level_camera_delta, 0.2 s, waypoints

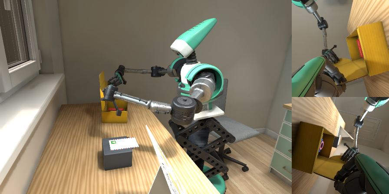R -238 332 1223, -64 44 -63, 67 -8 -74, 0, tips 15 34 123, 21 46 124, 4 52 125, -12 55 121, -28 49 109. L -224 332 966, -73 44 53, -55 9 -83, 0, tips 14 -36 122, 21 -48 125, 4 -54 123, -12 -63 121, -27 -56 109. Base. Camera 495, 1 31 95, 100 -5 0

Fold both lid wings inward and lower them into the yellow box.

R501500504500502500499t504527489i497480490m501488495r500498499l502498499 L502499497500497500499t504475489i496524487m501506497r500502500l500500500 B500500500
